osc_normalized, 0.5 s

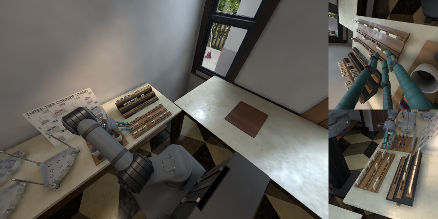R 532 29 80, -2 -72 -70, -85 37 -36, 27. Base. Camera -1 118 824, 49 -42 -76, -65 -76 0

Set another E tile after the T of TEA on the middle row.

[-0.030, -0.043, -0.078, 0.000, 0.000, 0.000, 0.59, 0.000, 0.000, 0.000]
